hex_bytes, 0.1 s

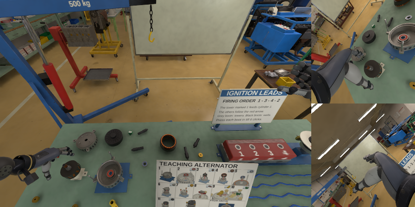R 394 202 301, -66 -6 75, 74 -25 62, 96, tips 15 -12 123, 21 106 124, 4 106 125, -13 107 122, -28 104 102. L -451 624 198, -3 100 -8, -35 -8 -93, 96, tips 15 12 123, 24 -106 124, 6 -106 126, -10 -40 66, -21 -39 60. Base. Camera 1603, 0 72 70, 100 0 0

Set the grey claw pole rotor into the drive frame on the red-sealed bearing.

8008008008008008000008008008008008008008008008008008008008008008008048058687E580A802000800800800800800800800800800800800800800800800800800800
